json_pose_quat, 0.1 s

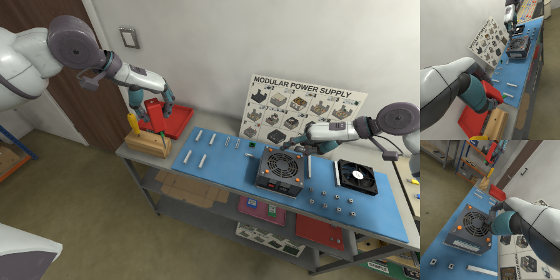R 602 -210 1008, 5 13 -99, 20 97 14, 0, tips 44 96 117, 40 136 149, 7 50 80. L 519 289 1151, 3 3 -100, -67 74 0, 36, tips 21 -28 153, 30 -84 154, 6 -85 155. Base. Head 14 48. Camera 140 20 1517, 64 16 -75, 25 -97 0
{"right": {"position": [0.602, -0.210, 1.008], "rotation": [0.018, 0.103, 0.992, 0.070], "gripper": 0.000, "thumb": [0.044, 0.096, 0.117], "index": [0.040, 0.136, 0.149], "middle": [0.007, 0.050, 0.080]}, "left": {"position": [0.519, 0.289, 1.151], "rotation": [0.018, -0.360, 0.933, 0.009], "gripper": 0.036, "thumb": [0.021, -0.028, 0.153], "index": [0.030, -0.084, 0.154], "middle": [0.006, -0.085, 0.155]}, "base": [0.000, 0.000, 0.000], "head": [0.250, 0.843]}

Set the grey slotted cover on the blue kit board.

{"right": {"position": [0.589, -0.181, 1.001], "rotation": [0.010, 0.073, 0.997, 0.036], "index": [0.040, 0.136, 0.150]}, "left": {"position": [0.517, 0.344, 1.148], "rotation": [0.014, -0.344, 0.939, 0.009], "gripper": 0.021, "thumb": [0.023, -0.057, 0.145], "index": [0.029, -0.067, 0.149], "middle": [0.006, -0.074, 0.151]}}
